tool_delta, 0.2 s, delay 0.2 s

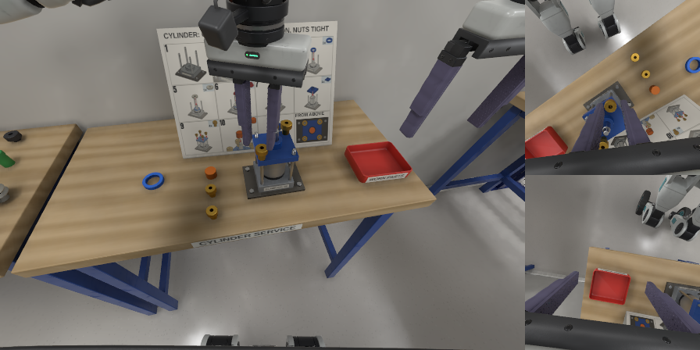R 316 228 306, 0 100 0, -98 0 -20, 128. L -6 259 299, 0 100 -1, -96 0 27, 33. Base. Head 0 50. Camera 424, 0 77 64, 100 0 0

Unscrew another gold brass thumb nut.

R500500500 L498496524500499574500 B500500500
